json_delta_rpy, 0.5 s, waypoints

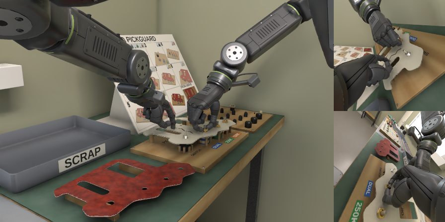R 441 -25 30, 0 6 -100, -1 100 6, 5, tips 14 26 91, 15 51 92, 6 36 62, -9 33 55, -18 33 50. L 494 79 33, 15 -2 -99, -32 95 -7, 0, tips 28 -66 80, 24 -94 101, 5 -33 54, -8 -32 50, -19 -32 46. Base. Camera -68 461 273, 78 -57 -26, -59 -81 1

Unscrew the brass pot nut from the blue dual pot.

{"right": {"position": {"x": -1.0, "y": 1.2, "z": -1.1}, "rotation": {"roll": 0.9, "pitch": 0.3, "yaw": 58.9}, "grip": 0.00, "thumb": {"thumb_x": 0.8, "thumb_y": 3.8, "thumb_z": -1.8}, "index": {"index_x": 0.3, "index_y": -4.0, "index_z": -2.2}, "middle": {"middle_x": 0.0, "middle_y": 0.1, "middle_z": -1.4}, "ring": {"ring_x": 0.1, "ring_y": 0.0, "ring_z": -1.2}, "little": {"little_x": 1.0, "little_y": 0.0, "little_z": -2.0}}, "left": {"position": {"x": -0.6, "y": 4.7, "z": -15.3}, "rotation": {"roll": 3.8, "pitch": 1.0, "yaw": -0.1}, "thumb": {"thumb_x": 0.0, "thumb_y": -0.2, "thumb_z": -0.1}, "index": {"index_x": -0.8, "index_y": 32.5, "index_z": 4.3}, "middle": {"middle_x": 0.0, "middle_y": 0.0, "middle_z": -0.1}, "ring": {"ring_x": 0.0, "ring_y": -0.1, "ring_z": -0.1}, "little": {"little_x": 0.1, "little_y": 0.3, "little_z": 0.5}}}
